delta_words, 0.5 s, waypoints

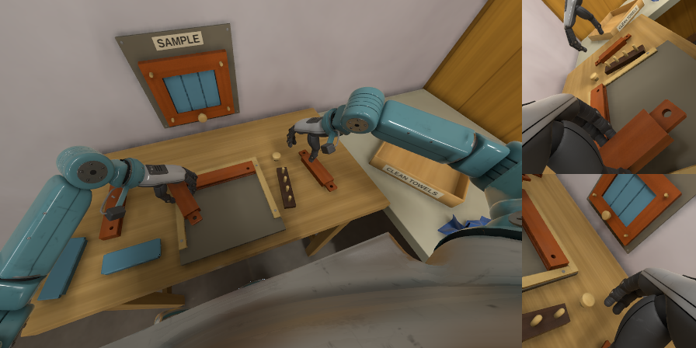R 124 430 387, 0 100 0, -64 0 77, 66, tips 15 6 124, 21 87 126, 4 87 125. L -221 464 254, 0 100 0, -80 1 -60, 39, tips 15 -18 124, 21 -72 125, 4 -73 125. Base. Camera 1403, 0 82 57, 100 0 0

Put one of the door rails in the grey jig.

R right 0 open 1t500500500i500501500m500500500 L right 24 down 16 near 49 tipnear 1 cw 17 close 15t504465489i499523493m500511497 B500500500
